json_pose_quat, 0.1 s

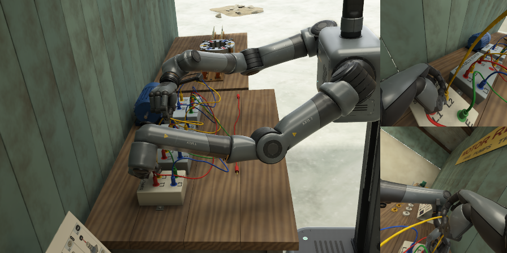R 622 250 245, 0 60 -80, 24 77 58, 0, tips 17 40 107, 24 49 108, 6 45 63, -14 43 56. L 673 273 78, -37 -52 -77, -88 45 12, 0, tips 16 -44 105, 24 -50 106, 6 -44 68, -13 -41 60. Base. Camera 361 1353 814, 15 -87 -47, -99 -12 -10
{"right": {"position": [0.622, 0.250, 0.245], "rotation": [0.039, -0.117, -0.941, -0.314], "gripper": 0.000, "thumb": [0.017, 0.040, 0.107], "index": [0.024, 0.049, 0.108], "middle": [0.006, 0.045, 0.063], "ring": [-0.014, 0.043, 0.056]}, "left": {"position": [0.673, 0.273, 0.078], "rotation": [0.314, 0.509, -0.791, 0.126], "gripper": 0.000, "thumb": [0.016, -0.044, 0.105], "index": [0.024, -0.050, 0.106], "middle": [0.006, -0.044, 0.068], "ring": [-0.013, -0.041, 0.060]}, "base": [0.000, 0.000, 0.000]}

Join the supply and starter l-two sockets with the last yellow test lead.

{"right": {"position": [0.624, 0.250, 0.244], "rotation": [0.040, -0.117, -0.941, -0.314], "thumb": [0.018, 0.048, 0.103], "index": [0.023, 0.042, 0.104], "ring": [-0.013, 0.043, 0.056]}, "left": {"position": [0.668, 0.272, 0.063], "rotation": [0.320, 0.507, -0.791, 0.121], "thumb": [0.023, -0.066, 0.090], "index": [0.022, -0.027, 0.088], "middle": [0.006, -0.044, 0.065], "ring": [-0.013, -0.042, 0.058]}, "base": [0.000, 0.000, -0.001]}
